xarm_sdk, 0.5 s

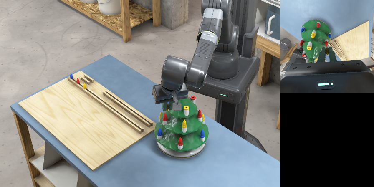R 659 21 244, -24 -24 -94, 69 -72 1, 12. Base. Camera 1756 582 1298, -67 -41 -63, -49 87 -4
arm.set_servo_cartesian([659.0, 20.6, 243.6, 179.6, 19.8, 43.5])
arm.set_gripper_position(89)
base.move(0.0, 0.0, 0.0)

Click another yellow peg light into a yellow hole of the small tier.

arm.set_servo_cartesian([611.7, 79.1, 254.4, 179.9, 20.8, 48.3])
arm.set_gripper_position(0)
